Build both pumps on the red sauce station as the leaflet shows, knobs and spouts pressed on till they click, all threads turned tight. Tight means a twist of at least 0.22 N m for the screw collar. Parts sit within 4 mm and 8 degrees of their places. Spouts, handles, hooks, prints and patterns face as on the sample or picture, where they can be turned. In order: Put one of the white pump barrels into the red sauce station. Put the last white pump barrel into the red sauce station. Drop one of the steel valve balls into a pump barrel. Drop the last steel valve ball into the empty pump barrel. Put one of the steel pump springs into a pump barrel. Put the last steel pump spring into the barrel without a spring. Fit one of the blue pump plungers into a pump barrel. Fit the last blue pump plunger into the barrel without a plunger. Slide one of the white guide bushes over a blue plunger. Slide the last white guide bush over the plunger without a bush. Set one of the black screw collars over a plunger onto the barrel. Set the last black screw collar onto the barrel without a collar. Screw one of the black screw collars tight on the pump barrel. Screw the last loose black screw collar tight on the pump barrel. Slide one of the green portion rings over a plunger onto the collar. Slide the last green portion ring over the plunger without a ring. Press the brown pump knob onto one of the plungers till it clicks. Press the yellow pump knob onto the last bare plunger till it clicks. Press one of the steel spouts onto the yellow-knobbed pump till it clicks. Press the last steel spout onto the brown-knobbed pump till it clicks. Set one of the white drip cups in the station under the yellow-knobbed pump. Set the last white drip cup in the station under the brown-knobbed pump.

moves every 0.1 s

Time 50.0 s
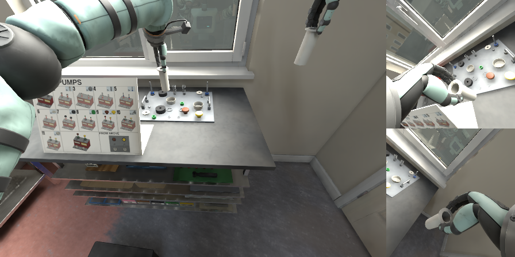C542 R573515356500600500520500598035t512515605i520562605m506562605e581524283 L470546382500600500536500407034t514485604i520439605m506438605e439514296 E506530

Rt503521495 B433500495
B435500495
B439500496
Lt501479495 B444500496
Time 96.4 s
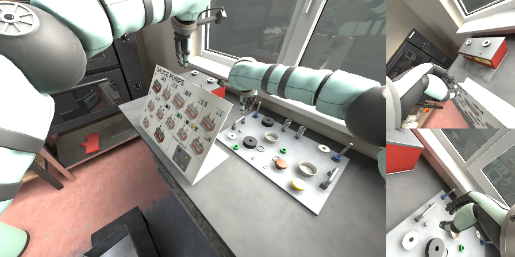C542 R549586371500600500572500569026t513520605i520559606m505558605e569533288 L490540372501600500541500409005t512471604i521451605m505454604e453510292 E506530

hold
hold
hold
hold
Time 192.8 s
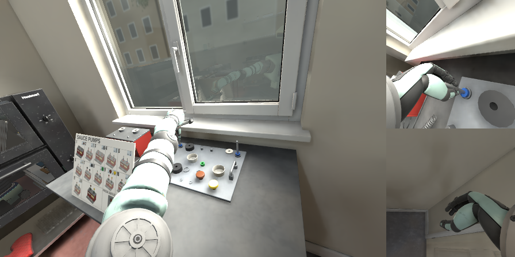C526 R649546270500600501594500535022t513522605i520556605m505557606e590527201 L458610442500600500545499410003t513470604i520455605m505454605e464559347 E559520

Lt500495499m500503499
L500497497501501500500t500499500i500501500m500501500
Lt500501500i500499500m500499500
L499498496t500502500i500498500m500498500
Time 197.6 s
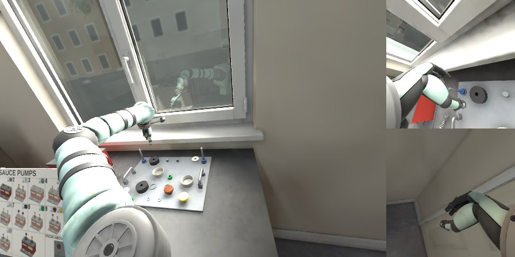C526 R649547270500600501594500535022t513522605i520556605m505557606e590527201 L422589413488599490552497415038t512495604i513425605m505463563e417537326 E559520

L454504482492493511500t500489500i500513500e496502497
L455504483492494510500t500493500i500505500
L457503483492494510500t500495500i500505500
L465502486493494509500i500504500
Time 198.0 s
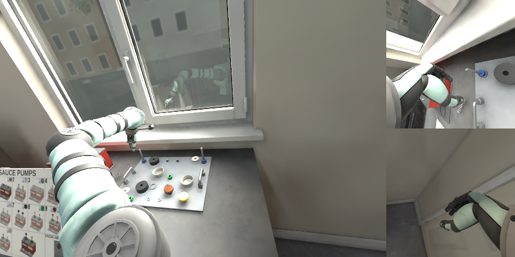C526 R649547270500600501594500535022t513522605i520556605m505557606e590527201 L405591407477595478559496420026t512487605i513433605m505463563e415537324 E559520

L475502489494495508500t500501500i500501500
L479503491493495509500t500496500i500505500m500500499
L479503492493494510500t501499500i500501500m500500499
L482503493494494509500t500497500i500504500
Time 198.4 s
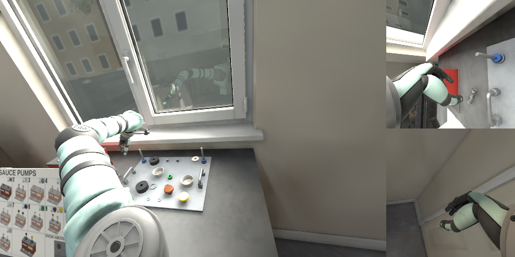C526 R649547270500600501594500535022t513522605i520556605m505557606e590527202 L393594402466587465567497426022t513485605i513437605m505463562e418536327 E559520

L485504494495496507500t501500500i500499500m500500501
L482510492495496506500t500501500m500500501
L477517490495496506500t500501500
L477527491495496507500
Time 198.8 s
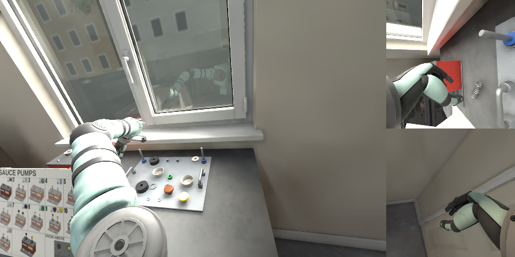C526 R649547270500600501594500535022t513522605i520556605m505557606e590527202 L384601399460580456572498431023t513485605i513437605m505463563e423537331 E559520

L480535493495496508500e535518527
L488533496496496507500e531527523
L494529496496497504500
L498514497
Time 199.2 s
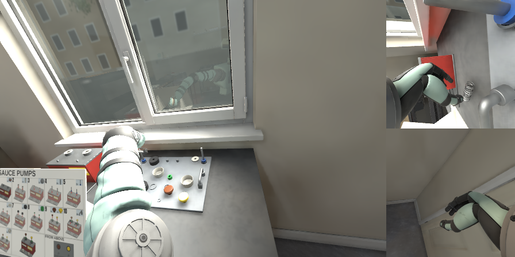C526 R649547270500600501594500535022t513522605i520556605m505557606e590527201 L379614397456573448576500435023t513485605i513436605m505463563e435547340 E559520

hold
L500498497
hold
L500499498
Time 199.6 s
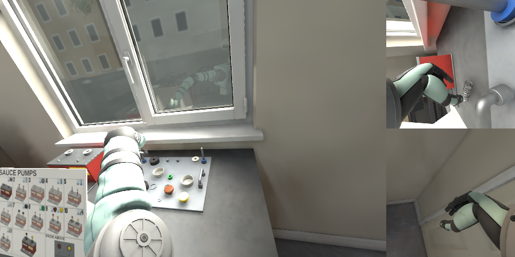C526 R649547270500600501594500535022t513522605i520556605m505557606e590528201 L379615398456574449576500435023t513485605i513436605m505463563e436548341 E559520

L498505497
L496511495
L497512495
L498509495e499508501
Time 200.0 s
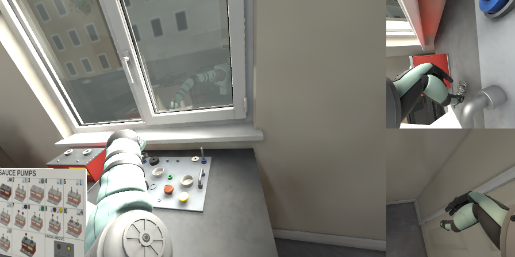C526 R649547270500600501594500535022t513522605i520556605m505557606e590528201 L378620396456573449576500435023t513485605i513436605m505463563e436551341 E559520

L499507496e499508501
L499506497e500509502
L500507498500499500500e501510501
L499506498
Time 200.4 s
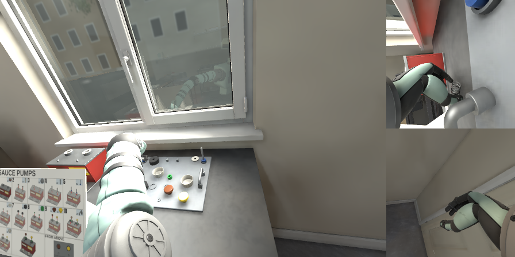C526 R649547270500600501594500535022t513522605i520556605m505557606e590527201 L377623396456573448576500435023t513485605i513436605m505463563e435553341 E559520

hold
L500500498
hold
Lt500497500i500503500
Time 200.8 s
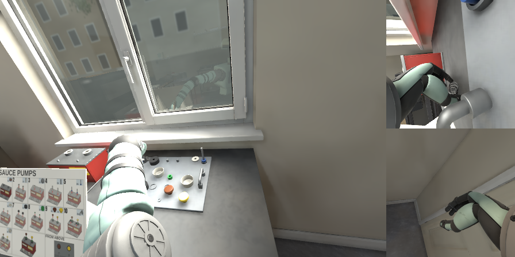C526 R649547270500600501594500535022t513522605i520556605m505557606e590527201 L377625396456573448576500435023t513485605i513436605m505463563e436555341 E559520

Lt500494500i500505500
hold
Lt500495500i500505500
Lt500496500i500505500
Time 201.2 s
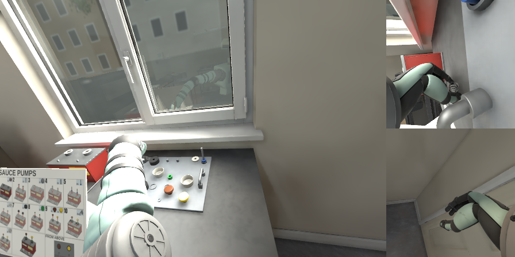C526 R649547270500600501594500535022t513522605i520556605m505557606e590527201 L377625396456573448576500435015t513480605i513441605m505463563e436555341 E559520

Lt500495500i500505500
Lt500495500i500505500
Lt500495500i500505500
Lt500498499i500503499
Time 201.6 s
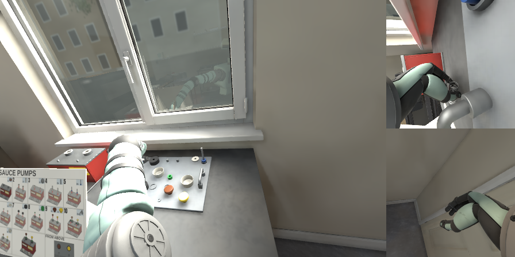C526 R649547270500600501594500535022t513522605i520556605m505557606e590527201 L377625396456573448576500435009t513476605i513445606m505463563e436555341 E559520

Lt500493498i501508498m500500498
Lt501488496i502512496m500500497
Lt501486496i502513496
Lt501486496i502514496m500500497
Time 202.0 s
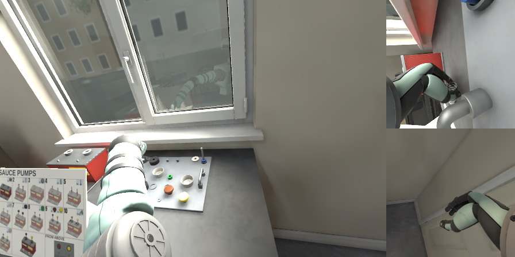C526 R649547270500600501594500535022t513522605i520556605m505557606e590527201 L377625396456573448576500435007t513475604i513448605m505463560e436555341 E559520

Lt501491498i501509498m500500497
Lt500495499i500505499
Lt500500501i500499500m500500497
Lt499505502i499496502m500500505
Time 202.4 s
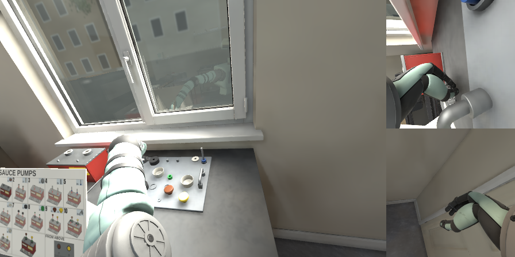C526 R649547270500600501594500535022t513522605i520556605m505557606e590527201 L377625396456573448576500435000t513468603i514455603m505463557e436555341 E559520

Lt499501502i499499502
Lt500499501
Lt500496500i500504500
L501497498t500494500i501506500
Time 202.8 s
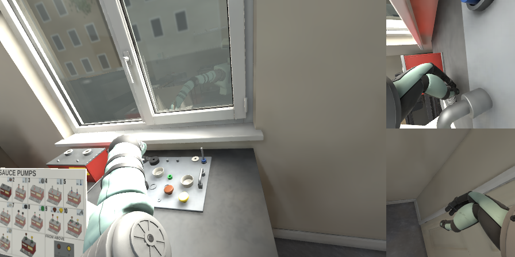C526 R649547270500600501594500535022t513522605i520556605m505557606e590527201 L377625396456573448576500435000t513468604i514454606m505463562e436555341 E559520

hold
Lt500499500i500502500
Lt500493498i501507498m500500499
Lt501488495i502513495m500500497
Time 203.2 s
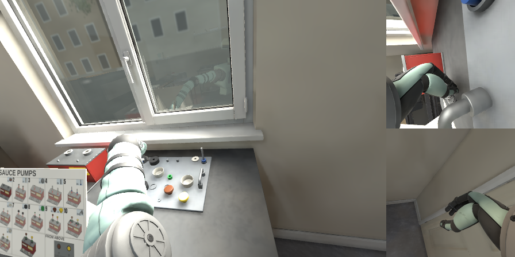C526 R649547270500600501594500535022t513522605i520556605m505557606e590527201 L377624395456573448576500435000t513466605i514456606m505463562e436554341 E559520

Lt501491496i502510496
Lt501503499i500497500m500500499
Lt501515500i499483500m500500502
Lt500519500i498479500
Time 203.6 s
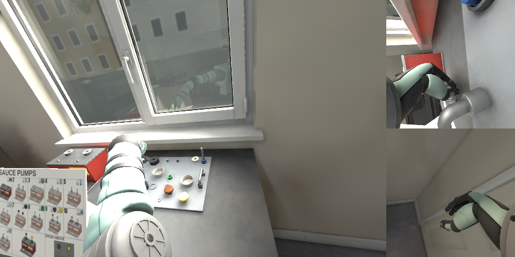C526 R649547270500600501594500535022t513522605i520556605m505557606e590527201 L377624395456573448576500435003t513472604i514450605m505463561e436554341 E559520

hold
hold
Lt500504500i500497500
hold
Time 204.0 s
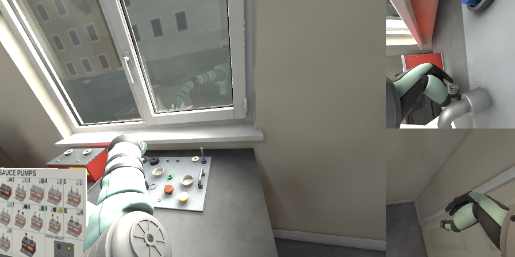C526 R649547270500600501594500535022t513522605i520556605m505557606e590527201 L377624395456573448576500435022t513485604i513437605m505463562e436554341 E559520

hold
hold
L500495499
L501489499
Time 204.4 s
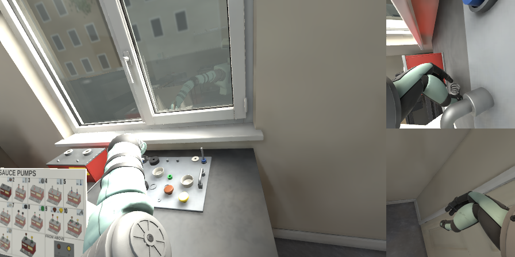C526 R649547270500600501594500535022t513522605i520556605m505557606e590527201 L377624396456573448576500435023t512485604i513436605m505463562e436554341 E559520

L501484500
L501483500
L500482501
L500481502
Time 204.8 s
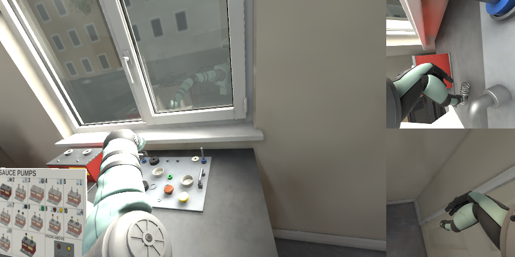C526 R649547270500600501594500535022t513522605i520556605m505557606e590527201 L378616397456573448576500435023t512485604i513436605m505463562e435550340 E559520

L500485502
L500492500
hold
hold
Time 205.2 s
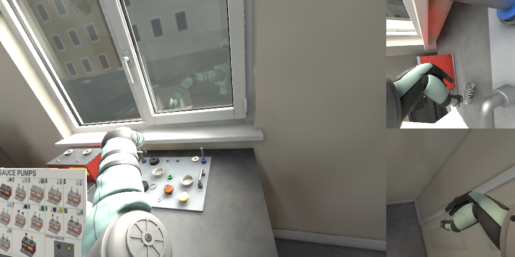C526 R649547270500600501594500535022t513522605i520556605m505557606e590527201 L378614397456573448576500435023t512485604i513436605m505463562e434549340 E559520

hold
Lt500503501i500496501m500500504
Lt500510501i502488501m499496519
Lt500519500i504480500m499479536
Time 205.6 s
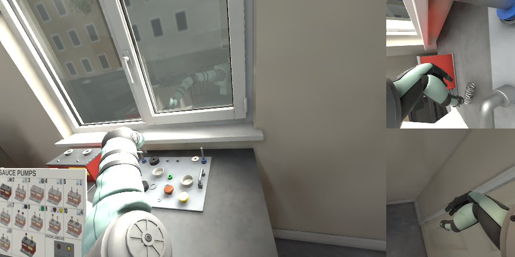C526 R649547270500600501594500535022t513522605i520556605m505557606e590527201 L378614397456573448576500435028t512488605i513432606m505464568e434549340 E559520

Lt500521499i506481499m500459537
Lt500517498i506486498m501450524
Li504493498m501466508
Lm501482501
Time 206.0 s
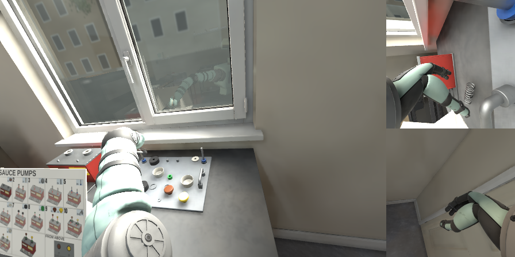C526 R649547270500600501594500535022t513522605i520556605m505557606e590527201 L378614397456573448576500435081t512510603i520412605m505414605e434549340 E559520

hold
hold
hold
Lt500493501i500501500m500502500
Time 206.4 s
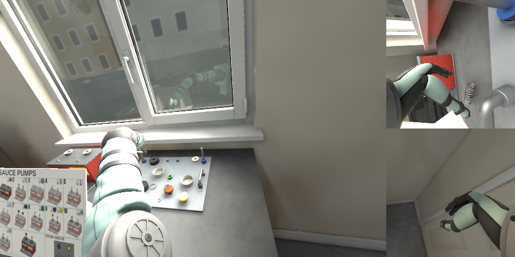C526 R649547270500600501594500535022t513522605i520556605m505557606e590527201 L378614397456573448576500435081t512510603i520414605m506411606e434549340 E559520

Lt500488501i500507500m500508500
Lt500485501i500510500m500511500
Lt500487500m500511500
Lt500488500i500508499m500511500
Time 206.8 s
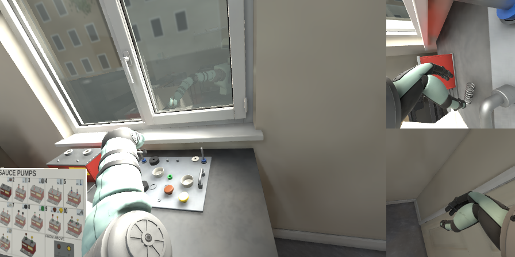C526 R649547270500600501594500535022t513522605i520556605m505557606e590527201 L378614397456573448576500435058t512494604i520425606m505422606e434549340 E559520

Lt500487500i500510500m500512500
Lt500492500i500511500m500512500
Lt500494500i500506500m500510500
Li500505500
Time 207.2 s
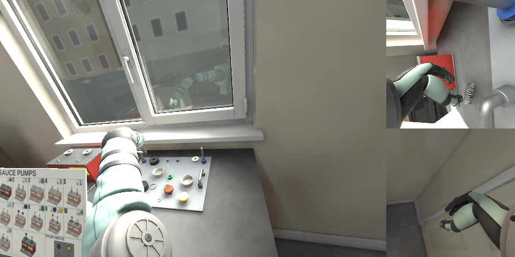C526 R649547270500600501594500535022t513522605i520556605m505557606e590527201 L378614397456573448576500435038t512485605i520435606m505435606e434549340 E559520

Li500502500m500501500
Lt501495499i500504499m500502499
Lt500499500i500502500
Lt500501500i500501500m500501500
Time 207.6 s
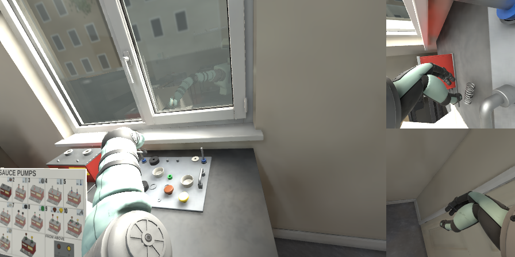C526 R649547270500600501594500535022t513522605i520556605m505557606e590527201 L378614397456573448576500435031t513482604i520438605m505438605e434549340 E559520

L499502495501498500500
L498506492501495500500
L498508491500494500500
L498508493500495500500
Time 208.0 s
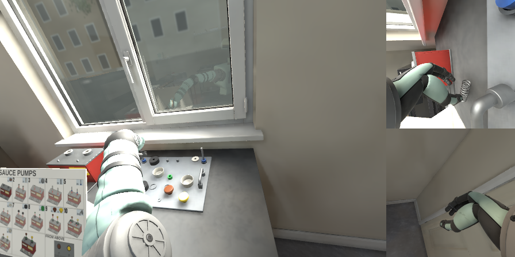C526 R649547270500600501594500535022t513522605i520556605m505557606e590528201 L377617395460574446580500441033t513484604i520438605m505438605e435551340 E559520

L499507495500497500500
L500507496
L499506497
L499506497
